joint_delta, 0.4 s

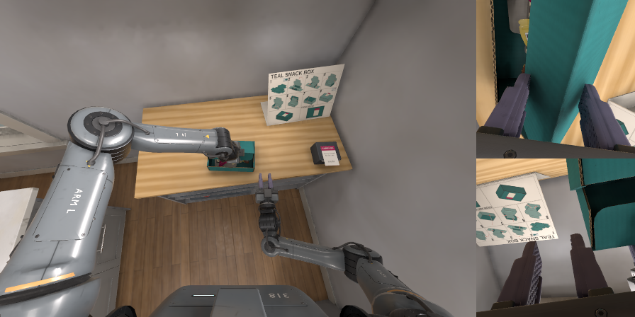R joints 8 29 -86 96 79 -18 23, 410 -129 137, 98 -1 -18, 1 100 -1, 32. L joints 89 9 -126 89 -39 -19 74, 526 2 150, 36 -17 -92, 93 -3 37, 52. Torso joints 627. Base. Head 0 69. Camera 216 0 875, 36 0 -93, 0 -100 0

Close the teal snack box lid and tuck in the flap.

R489504509506498511497500 L405514490541588223424499 T499 B500500500
